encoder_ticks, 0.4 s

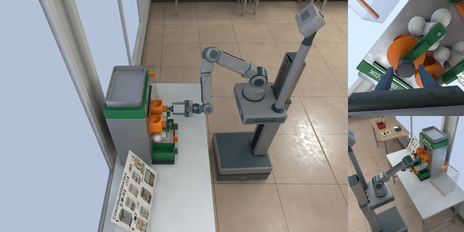R joints 11 60 42 122 5 -94 95, 647 185 318, 99 6 10, 3 65 -76, 56. Torso joints 598. Base. Camera 676 1311 1547, -2 -65 -76, -100 4 -1
2173,2725,2530,3440,2107,973,3123,56,598,0,0,2048

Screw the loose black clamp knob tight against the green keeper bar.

2029,2614,2392,3438,2289,1056,2670,56,598,0,0,2048
